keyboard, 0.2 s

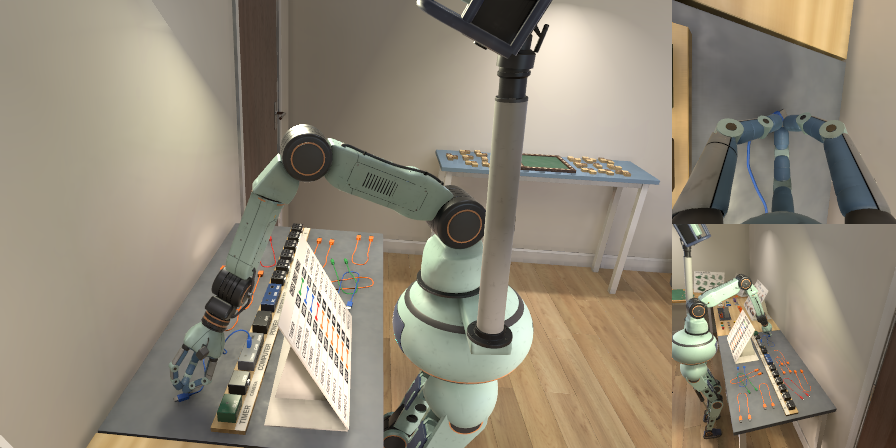R -315 807 880, -42 83 -37, -86 -23 47, 4, tips 0 -11 144, 7 4 143, -10 2 143. Base. Camera 843, 2 41 91, 100 -4 0

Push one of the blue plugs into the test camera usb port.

> r5 x3 thumb 0 -2 1 index 1 1 0 middle -1 2 1
